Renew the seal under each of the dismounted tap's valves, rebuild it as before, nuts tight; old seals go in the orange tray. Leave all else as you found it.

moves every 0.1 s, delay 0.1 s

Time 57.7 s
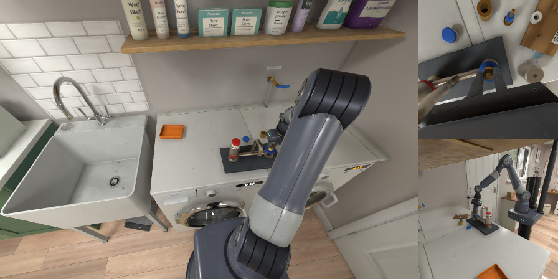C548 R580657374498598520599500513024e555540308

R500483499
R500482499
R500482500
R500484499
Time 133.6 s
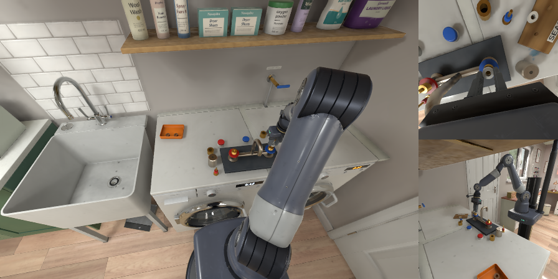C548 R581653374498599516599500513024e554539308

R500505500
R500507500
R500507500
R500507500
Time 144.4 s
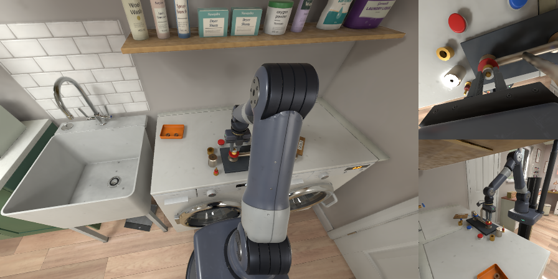C548 R532657368500600500599500513024e532537309

R500507500
R500508500
R500510500
R500512500
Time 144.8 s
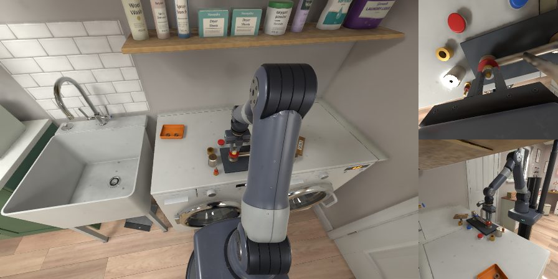C548 R532658368500600500599500513024e532537310

R500500501
R500500500
hold
hold
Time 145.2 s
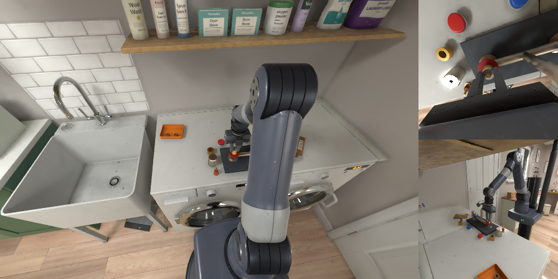C548 R532657368500600500599500513024e532537309

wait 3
R500502500
R500504500
R500506500
R500509500
R500511500
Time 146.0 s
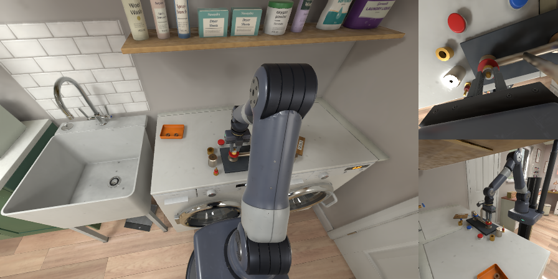C548 R532658368500600500599500513024e532537310

R500513500
R500515500
R500518500
R500501501
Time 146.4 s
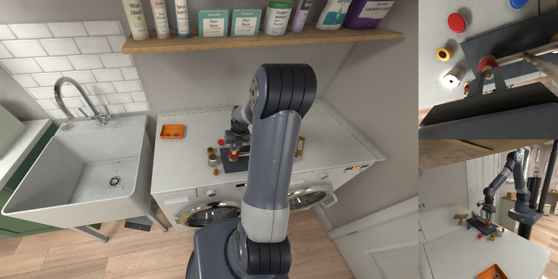C548 R532658369500600500599500513024e532538311

hold
hold
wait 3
R500500500500500500500
hold
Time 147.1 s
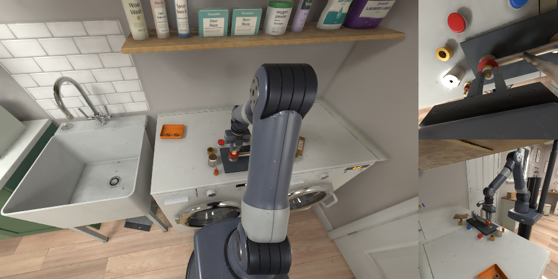C548 R532657368500600500599500513024e532537310

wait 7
R500500500500500500511
hold
hold
hold
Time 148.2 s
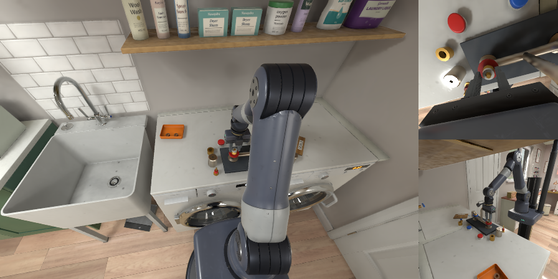C548 R532658368500600499599500513035e532537310

R500496498
R500487498
R497481496
R492483491
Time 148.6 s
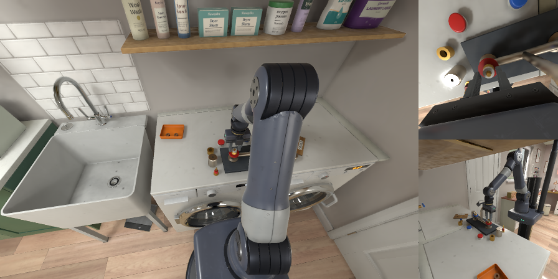C548 R532655367500600499599500513035e532536308

R485492484
R476503477
R470513472
R468520470
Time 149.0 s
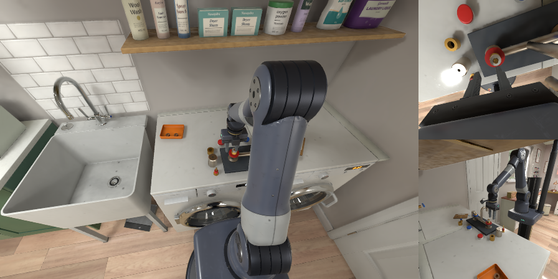C548 R525652361500600500599500513035e529533302

R470522472
R475520476
R482515482
R489509489
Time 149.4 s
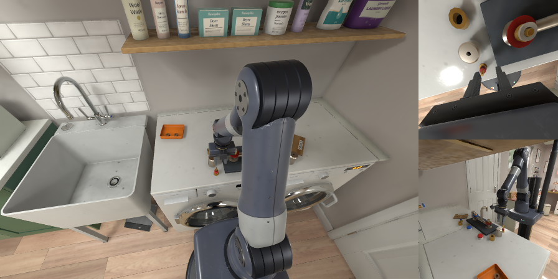C548 R512661350500600500599500513035e523533301

R495504494
R498501497
R500500499
hold
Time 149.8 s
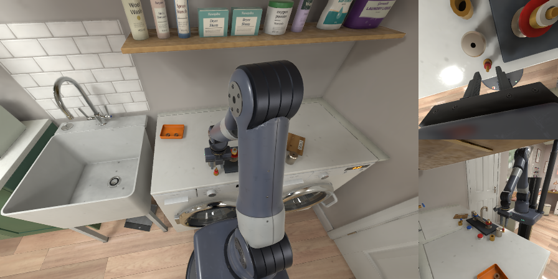C548 R509663346500600500599500513035e521534302

hold
hold
R500509500
R500520500
R500526500
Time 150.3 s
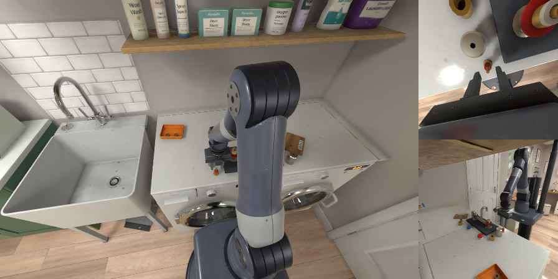C548 R509666347500600499599500513035e520534303

R500526500
R500521500501500500500
R500514500
R501506500
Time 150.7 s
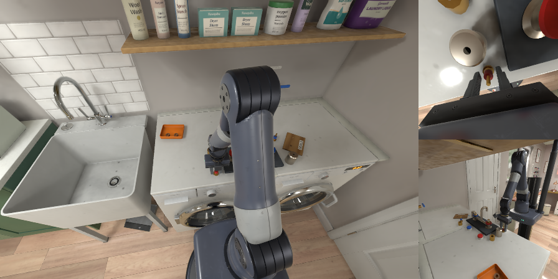C548 R509676347500600500599500513035e518540312

hold
hold
R500499499500500500473
hold
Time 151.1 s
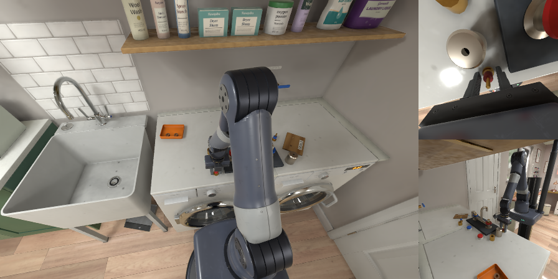C548 R509677347500600500599500513035e518541313

hold
R501500500
hold
hold
